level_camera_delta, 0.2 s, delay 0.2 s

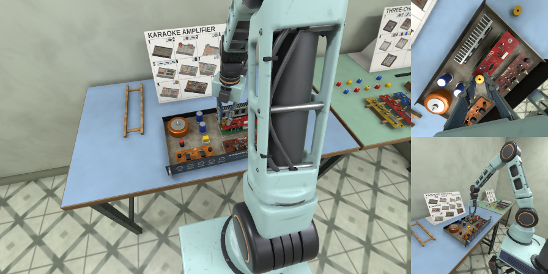R 74 553 489, 0 100 0, 92 0 -38, 23. Base. Camera 644, 0 81 59, 100 0 0

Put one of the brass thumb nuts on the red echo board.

R500507500500500500477
